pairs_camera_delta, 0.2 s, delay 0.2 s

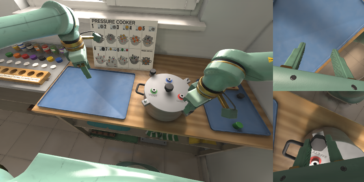R 216 70 428, -1 59 81, -89 36 -28, 32. L -222 -92 490, 1 58 82, 31 78 -55, 56. Base. Head 8 54. Camera 1316, 0 -59 -81

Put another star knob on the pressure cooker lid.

R: position x=+0 y=+4 z=+5 rotation rx=+0.0 ry=+1.1 rz=+1.6 grip=-30 | L: position x=+0 y=+0 z=+0 | base forward=+0 left=+0 turn_left=+0.0
